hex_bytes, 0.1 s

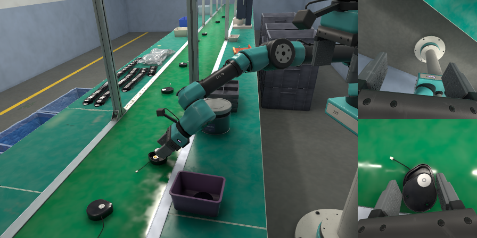R -89 535 784, -75 67 0, 0 0 100, 60. L 295 162 483, 0 100 0, -12 0 99, 94. Camera 591, -2 47 88, 100 5 0

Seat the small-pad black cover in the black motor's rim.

8188008518008008006C9800800800800800800000
